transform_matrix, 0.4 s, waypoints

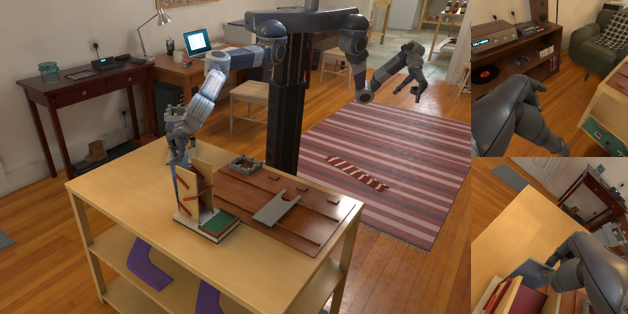R 369 -697 229, 3 0 -100, -89 -46 -3, 0, tips 16 39 123, 17 51 125, 7 45 63, -11 43 56, -22 42 51. L 339 331 302, 5 -57 -82, -100 -9 0, 72, tips 15 13 123, 15 -105 124, 6 -44 74, -10 -40 66, -21 -39 60. Base. Camera 1418 -901 839, -80 32 -50, 37 93 0
right matrix: 0.455 -0.890 0.029 0.369 -0.890 -0.455 0.003 -0.697 0.011 -0.027 -1.000 0.229; gripper: 0.000; thumb: 0.016 0.039 0.123; index: 0.017 0.051 0.125; middle: 0.007 0.045 0.063; ring: -0.011 0.043 0.056; little: -0.022 0.042 0.051
left matrix: 0.076 -0.996 0.052 0.339 -0.814 -0.091 -0.573 0.331 0.575 0.001 -0.818 0.302; gripper: 0.072; thumb: 0.015 0.013 0.123; index: 0.015 -0.105 0.124; middle: 0.006 -0.044 0.074; ring: -0.010 -0.040 0.066; little: -0.021 -0.039 0.060
base: 0.000 0.000 0.000

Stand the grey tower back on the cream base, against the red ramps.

right matrix: 0.456 -0.890 0.004 0.379 -0.890 -0.456 -0.014 -0.692 0.014 0.003 -1.000 0.225; thumb: 0.022 0.065 0.111; index: 0.022 0.026 0.112; ring: -0.010 0.043 0.056; little: -0.021 0.041 0.051
left matrix: 0.075 -0.996 0.052 0.339 -0.814 -0.091 -0.574 0.331 0.576 0.001 -0.817 0.302; ring: -0.010 -0.040 0.065
